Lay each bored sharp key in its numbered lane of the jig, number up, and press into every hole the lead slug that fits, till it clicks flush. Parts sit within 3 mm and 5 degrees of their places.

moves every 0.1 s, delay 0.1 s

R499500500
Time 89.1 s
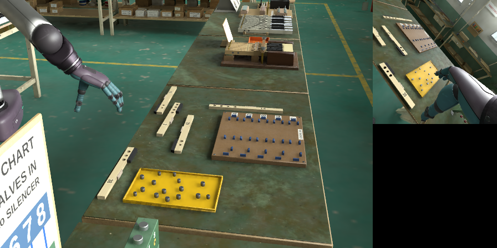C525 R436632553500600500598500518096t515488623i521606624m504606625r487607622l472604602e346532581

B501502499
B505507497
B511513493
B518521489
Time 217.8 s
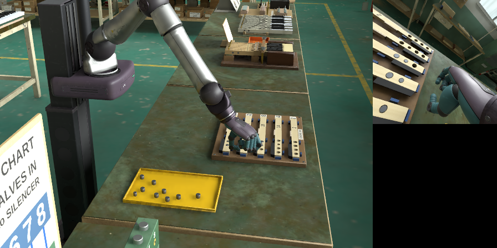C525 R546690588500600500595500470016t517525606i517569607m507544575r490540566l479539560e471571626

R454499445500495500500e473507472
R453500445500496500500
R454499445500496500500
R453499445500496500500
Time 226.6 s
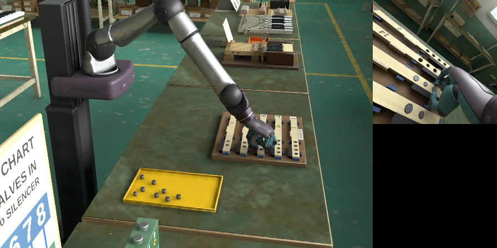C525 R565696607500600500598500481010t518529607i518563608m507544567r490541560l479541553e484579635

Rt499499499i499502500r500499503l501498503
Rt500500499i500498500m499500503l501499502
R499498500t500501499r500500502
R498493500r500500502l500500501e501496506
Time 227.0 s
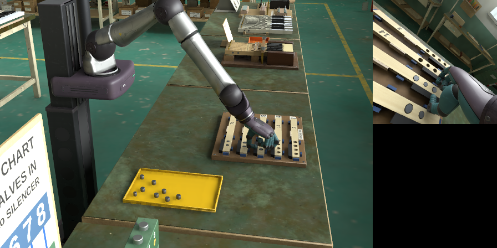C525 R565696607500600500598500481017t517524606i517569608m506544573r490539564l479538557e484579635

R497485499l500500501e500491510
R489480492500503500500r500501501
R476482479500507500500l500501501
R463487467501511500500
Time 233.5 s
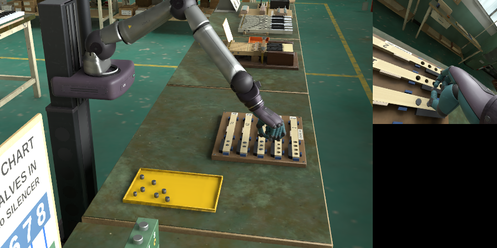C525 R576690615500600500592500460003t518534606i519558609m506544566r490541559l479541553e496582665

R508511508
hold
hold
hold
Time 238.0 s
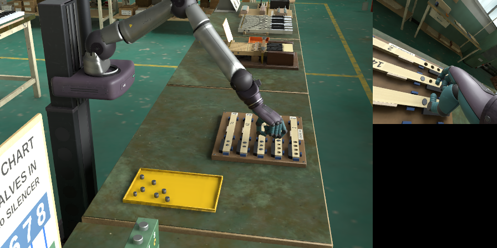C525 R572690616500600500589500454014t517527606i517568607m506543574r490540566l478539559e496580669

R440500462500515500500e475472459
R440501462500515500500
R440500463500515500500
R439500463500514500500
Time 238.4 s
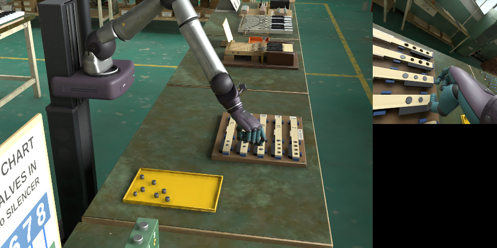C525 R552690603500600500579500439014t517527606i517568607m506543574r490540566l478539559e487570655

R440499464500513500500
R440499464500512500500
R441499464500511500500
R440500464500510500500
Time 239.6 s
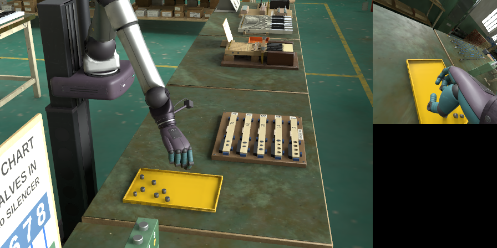C525 R493690565500600500554500416014t517527606i517568607m506543574r490540566l478539559e442562614

R441499464500504500500e454504486
R440500464500504500500e454506488
R441501465500504500500e456508489
R449510469500504500500e459515486
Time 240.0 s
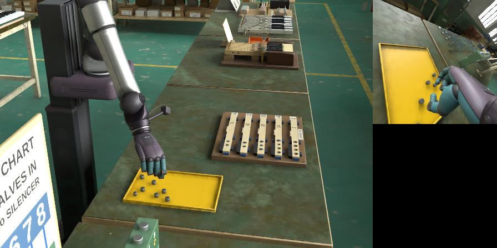C525 R474690552500600500550500414014t517527606i517568607m506543574r490540566l478539559e426563609

R458520475e465522483
R474526485500502500500e475525482
R487524493e484523485
R497515499
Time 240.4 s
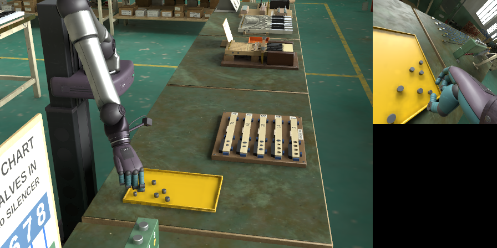C525 R460696544500600501548501412014t517527606i517568607m506543574r490540566l478539559e414569603

R500507501
hold
hold
hold
hold
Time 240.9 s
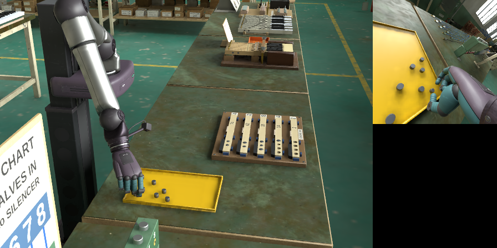C525 R460699544500600500547500412014t517527606i517568607m506543574r490540566l478539559e412573601

hold
R500499502
R501499503
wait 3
R499504500t500504500i500495500
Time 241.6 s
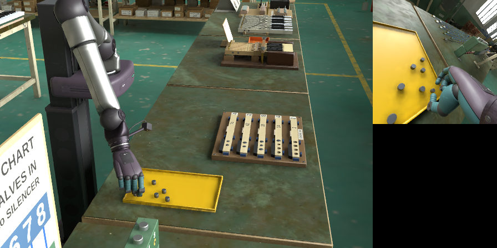C525 R460699544500600500547500412014t517527606i517568607m506543574r490540566l478539559e412573601

R499508500
R499508500
R500504501499500500500t500502500i500495500
hold
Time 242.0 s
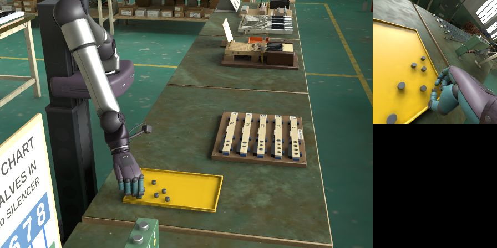C525 R460701544500600501547500412008t517530606i518563608m506543574r490540566l478539559e412575600

Rt500502500i500495500
R500500501t500503500i500495500
Rt500503500i500495500
Rt501503500i501495500
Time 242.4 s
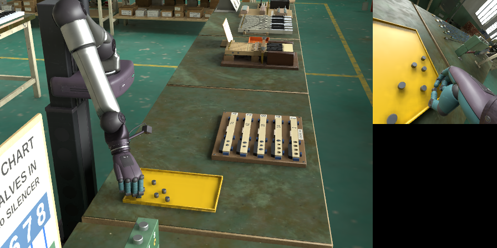C525 R460702544500600500547500412001t517534606i518557608m506543574r490540566l478539559e411575600

Rt500499500i500499500
Rt501501499i501498498m500500499r500500499
Rt501504498i501496497m500500497r500500497l501500498
Rt501506497i501495497
R500497501m500500497r500500497l501501497
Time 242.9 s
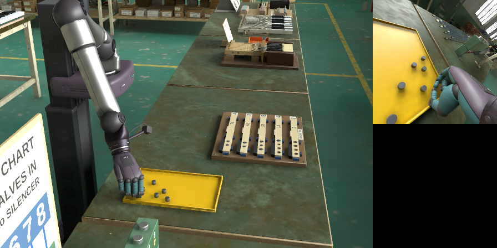C525 R460702544500600500547500412001t518534606i519556608m506543573r490540565l479539559e411575600

R500489501t500506498i501493497m500500497r500500497
R502479502m500500497l501500498
R511469507500498500500m500500497r500500497l500500498
R524466515500496500500m500500497l500500498
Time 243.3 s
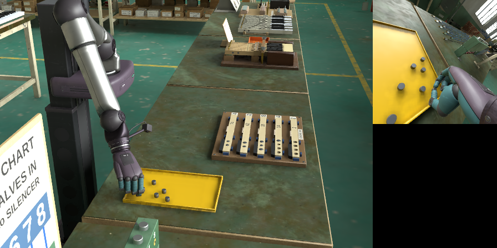C525 R461699544500600500547500412000t518534606i519556608m506543569r490540561l479540556e412573601

R541473524500493500500
R552485531500491500500m500500497r500501497l500501498
R559495535500490500500
R561499536500490500500
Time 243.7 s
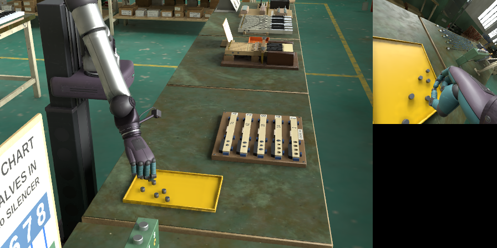C525 R472690550500600500553500415000t518534606i519555608m506543566r490540559l479540553e421564607

R562499536500489500500m500501498r500501499l500501498
R562499536500489500500
R561499536500489500500
R561499536500490500500m500501500r500501499
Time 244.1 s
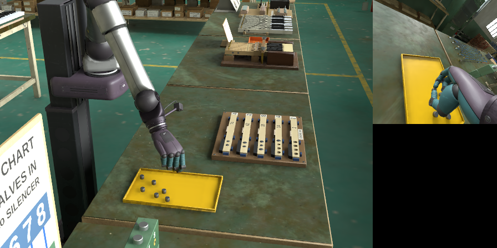C525 R492690562500600500563500422000t518534606i519555608m506544563r490542557l478542551e435563610

R561499536500490500500
R561499536500490500500
R561499536500490500500
R561499536500490500500
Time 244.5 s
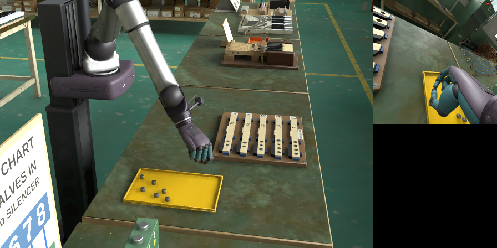C525 R513690574500600500572500430001t518534606i519555608m506545563r490542556l478542551e451564616

R561499536500489500500
R561499536500489499500
R561499536500489499500
R561499536500490499500
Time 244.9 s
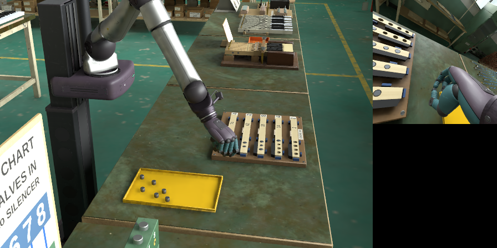C525 R534690586500600500580500440001t518534606i519555608m506545563r490542556l478542551e467566627

R562499536499490500500
R561499536499490500500e545520550
R561498536499490500500
R560498535500490499500
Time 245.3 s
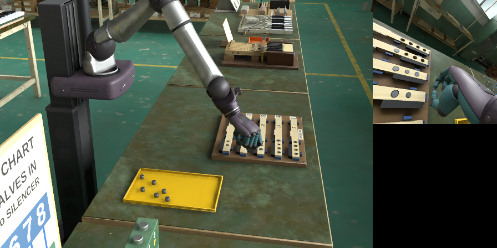C525 R557690600500600500587500451001t518534606i519555608m506545563r490542556l478542551e485573645

R558500533500490499500
R552503530500491500500
R538509522500493500500
R523512514
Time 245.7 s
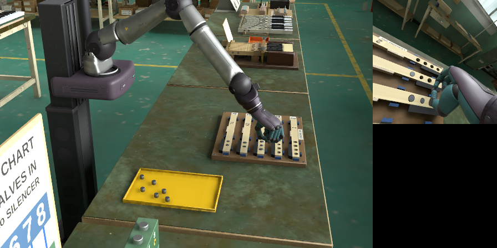C525 R575690610500600500592500460001t518534606i519555608m506545563r490542556l478542551e493580655

R509510505
hold
R500501500
hold
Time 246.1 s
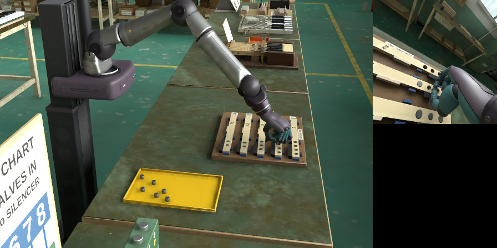C525 R581694613500600500593500463001t518534606i519555608m506545563r490542556l478542551e496585657

hold
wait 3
R498499499
hold
hold
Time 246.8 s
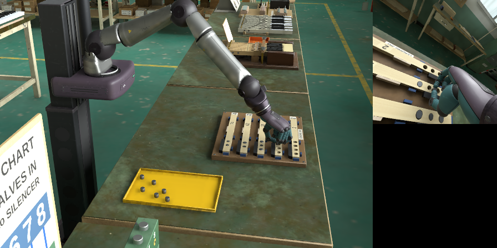C525 R581694613500600500593500463001t518534606i519555608m506545563r490542556l478542551e496586657

hold
R501499503
R504499506
R505499508
R504500507
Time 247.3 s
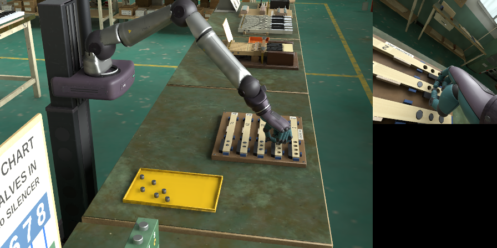C525 R581694614500600500593500463001t518534606i519555608m506545563r490542556l478542551e496586658

R502501504
R500502501
R500503500
R499504500
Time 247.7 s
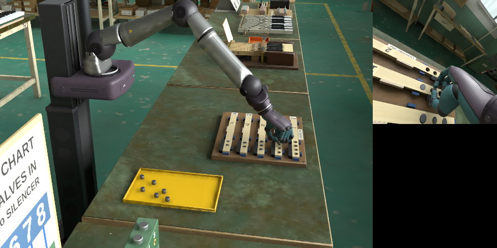C525 R582694616500600500593500463001t518534606i519555608m506545563r490542556l478542551e497587659

R499504500
R499504500
hold
hold
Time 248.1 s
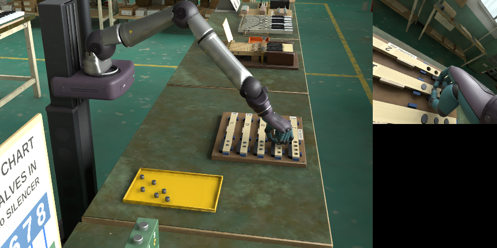C525 R582696616500600500593500463001t518534606i519555608m506545563r490542556l478542551e497588659

hold
Rt501504499i501495497
Rt500501500i500498499
Rt500499500i500501500
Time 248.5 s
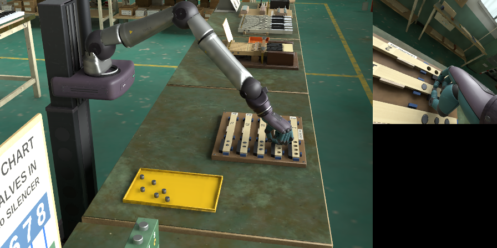C525 R582696616500600500593500463001t518534606i519555608m506545563r490542556l478542551e497588659

Rt500497500i500503500
Rt500495500i500506500
Rt499488501i498515499m500499505r500500503l500499504
Rt499493501i497515499m500500506r500499504l500499503
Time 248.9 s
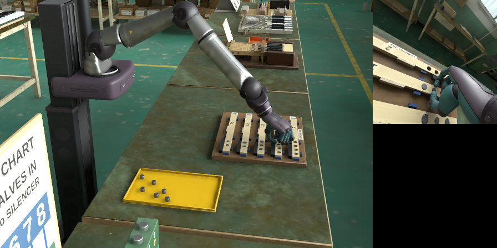C525 R582696616500600500593500463008t518530607i519560608m506545563r490542556l478542551e497588659

Rt500497499i498510499m500500506r500498507l501498505
Ri500501500m500500506r500499504l500499502
R499498500t500501499i500497500m500499505r500500504l501498503
R498496499m500499504r500500502l501499503
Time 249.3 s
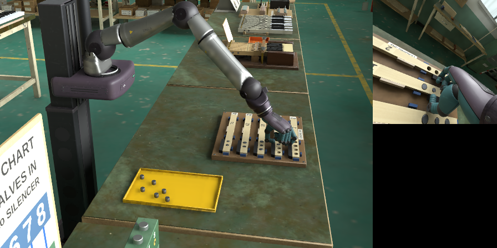C525 R583696616500600500593500463018t517525606i517571607m506544571r490541562l478540556e497588659

R497489499r500500502
R493483496500499500500r500500502
R480481487l500500501
R465485477500498500500r500499501
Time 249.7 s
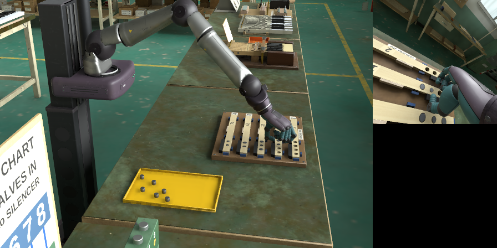C525 R582693615500600500593500464016t517525606i517569607m506544574r490541565l479539558e497586659

R452491468l500500501
R446495464500498500500
R443498462500498500500
R443498462500497500500
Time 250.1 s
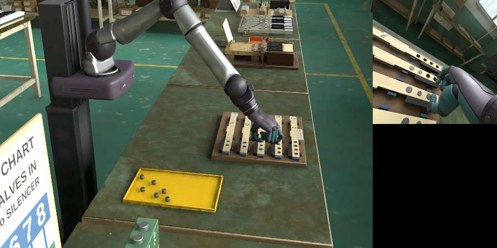C525 R564690603500600499594500466016t517525606i517569607m506544574r490540566l479539559e484574640

R442499462500497500500
R442499463500497500500
R442499463
R443499463501498500500
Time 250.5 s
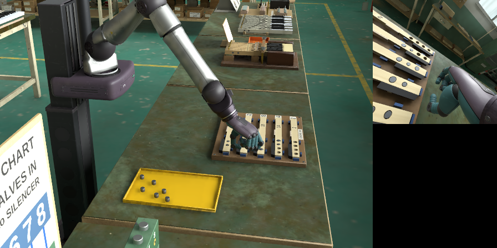C525 R547690592500600499595500468016t517525606i517569607m506544574r490540566l479539559e471571625

R443499462501498500500
R443499462501497500500e451500469
R442500462500497500500e452501474
R442500463500497500500
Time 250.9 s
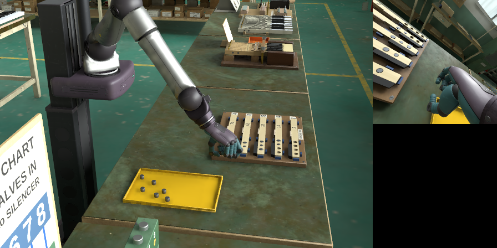C525 R528690579500600500596500471016t517525606i517569607m506544574r490540566l479539559e453570612

R442500463
R442499463500498500500
R442499463500498500500
R443499463500497500500
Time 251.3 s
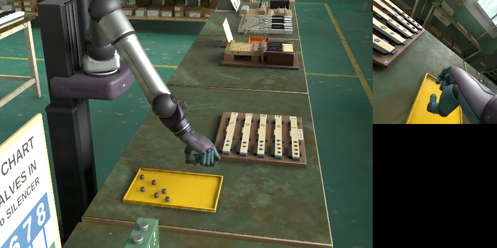C525 R509690566500600500596500474016t517525606i517569607m506544574r490540566l479539559e437571605

R443500463
R444502464500498500500
R450510469500498500500
R460520475
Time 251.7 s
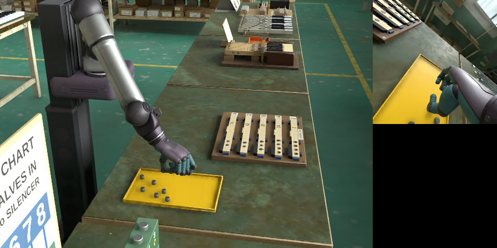C525 R491690553500600500597500476016t517525606i517569607m506544574r490540566l479539559e424573601

R475525485
R488524493
R497515499
R500507501
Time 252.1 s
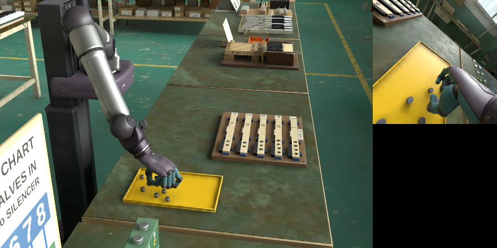C525 R482698547500600500597500477016t517525606i517569607m506544574r490540566l479539559e418580597

hold
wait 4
R500499502
hold
hold
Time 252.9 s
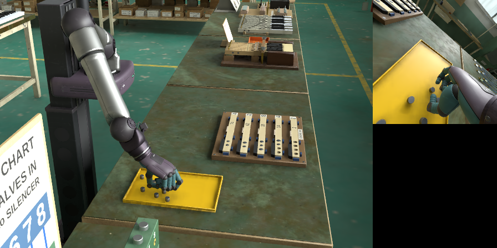C525 R482699547500600500597500477016t517525606i517569607m506544574r490540566l479539559e418582596

hold
R500503501t501505500i501496500
R500507501
R500508502i500496500
Rt500502500i500496500
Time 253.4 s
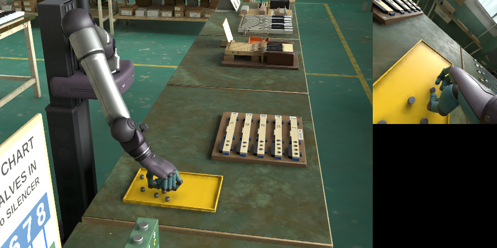C525 R483700548500600500597500477012t518528606i518566607m506544574r490540566l479539559e418582596

Ri500496500
Rt500501500i501496500
R499499501t500502500i501496500
Rt500503500i500496500
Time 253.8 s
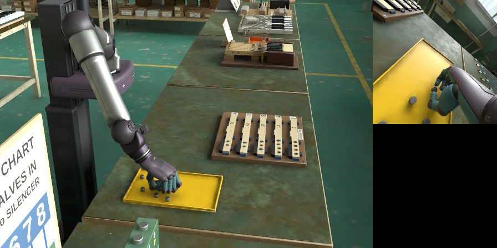C525 R483701548500600500597500477007t518531606i518561607m506544574r490540566l479539559e418583595

Rt500504500i500496500
Ri500496500
Rt500500499i500499499
Rt500502498i500497498m500500498r500501498l500501499
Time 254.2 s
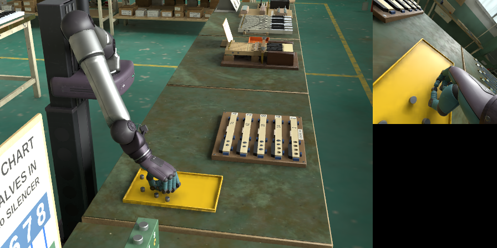C525 R483701548500600500597500477003t518533607i518559608m506544574r490540566l479539559e418583595

Rt500505497i501495497m500500497r500500497l501500497
R500498501m500500497l501500497
R500490501t501506498i501494497m500500497r500500497l501500497e505491504
R502480502m500500497r500500497l500500497
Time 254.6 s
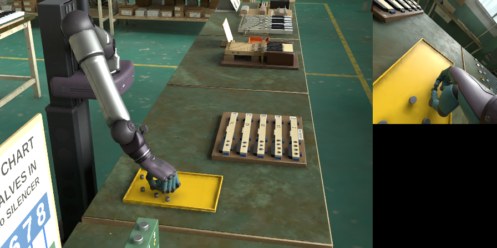C525 R483701548500600500597500477002t518534606i518558608m506544571r491540563l479539557e418583595

R511469507t501503499i501495498m500500497
R523465514t500502499i501497499m500500497r500500497l500501498
R538472524m500500497r499501498
R550484531
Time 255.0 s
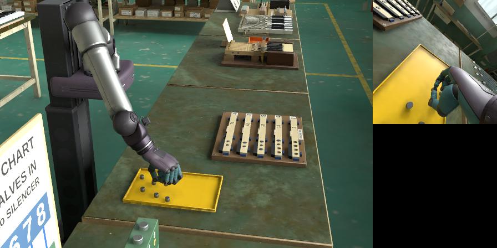C525 R486693549500600500597500477002t518534606i519558608m506544568r491540560l479539554e421576599

R557494535r499502500l500501500
R560499536
R560499537
R560499537i500496498m500500501
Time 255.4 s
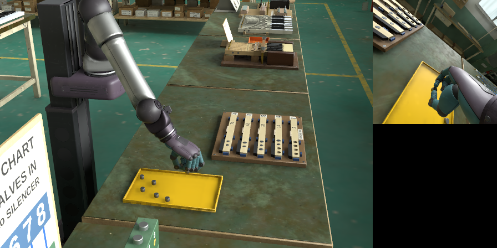C525 R503690560500600500597500477002t518534606i519558608m506544566r490542559l479541553e432572602

R560499537
R560499536m500501500r500500499
R560499536
R559499536l500500499
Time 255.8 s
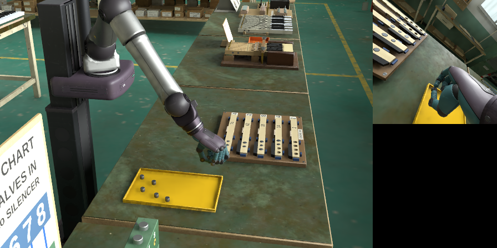C525 R524690572500600500597500477002t518534606i518558608m506544566r490542559l479541553e447572607

R559498536
R559499537
R560498537
R560499537
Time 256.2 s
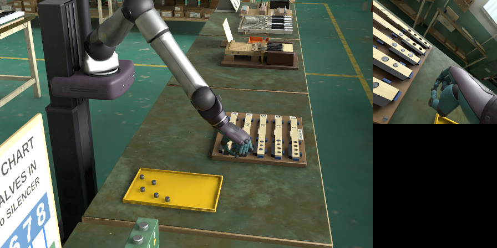C525 R544690584500600500597500477003t518534606i518558608m506544566r490542558l478541553e464573616

R560499536
R559499536
R556500534
R550502531
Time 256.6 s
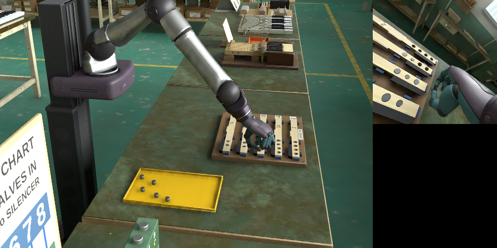C525 R564690596500600500597500477003t518534606i518558608m506544566r490542558l478541553e480577630

R536508523
R522512514
R509510506
hold
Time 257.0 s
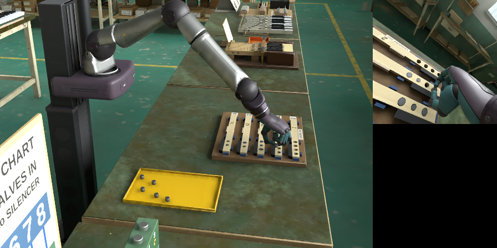C525 R578692605500600500597500477003t518534606i518558608m506545566r490542558l478541553e490584641

hold
hold
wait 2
R499500500
R498500499e502502503
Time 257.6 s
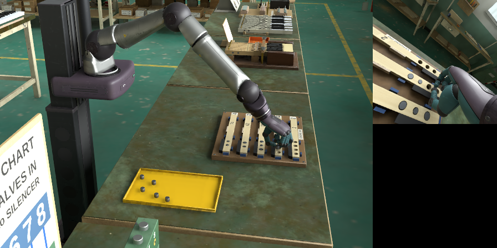C525 R579694606500600500597500477003t518534606i518558608m506545566r490542558l478541553e491586641

hold
hold
hold
hold
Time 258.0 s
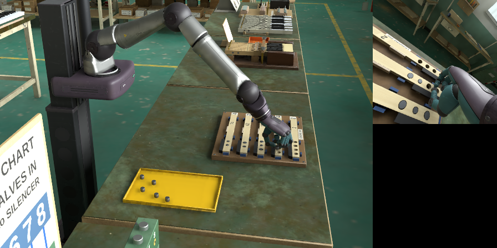C525 R579694605500600500597500477003t518534606i518558608m506545566r490542558l478541553e491586642

R502499504
R504499508
R505499510
R504500509
hold
